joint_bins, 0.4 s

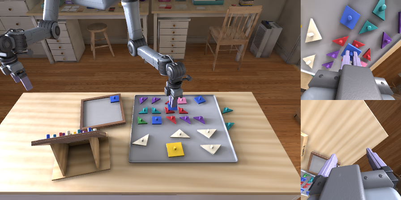R joints 35 -10 -20 74 10 -110 22, 581 -50 209, 0 0 -100, -16 -99 0, 94. L joints 3 5 59 96 -3 -102 -100, 263 610 79, 0 0 -100, -69 -73 0, 12. Torso joints 644. Camera 952 838 788, -64 -34 -69, -45 89 -1

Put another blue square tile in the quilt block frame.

128 128 128 128 128 128 128 255 115 119 70 147 163 125 175 0 127
